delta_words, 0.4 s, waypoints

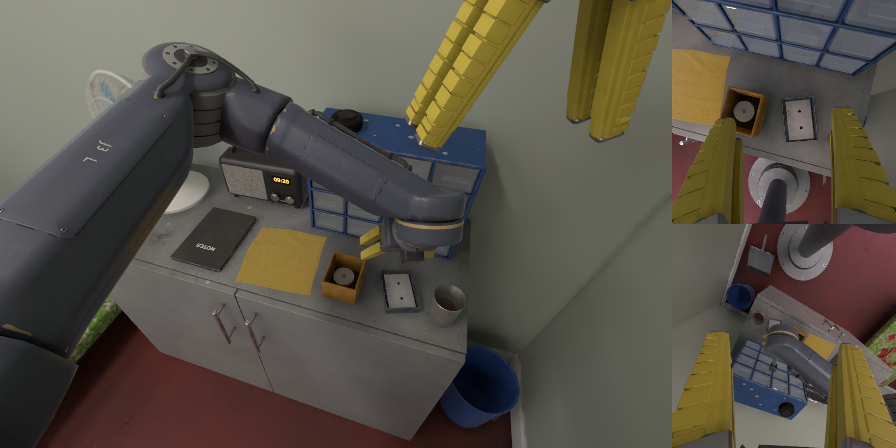R 138 134 236, 0 100 0, -99 0 -10, 110. L 123 507 435, -1 87 49, 100 0 3, 100. Camera 687, 0 71 71, 100 0 0

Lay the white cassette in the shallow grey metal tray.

R right 0 L left 3 up 11 near 7 tipaway 0 close 1
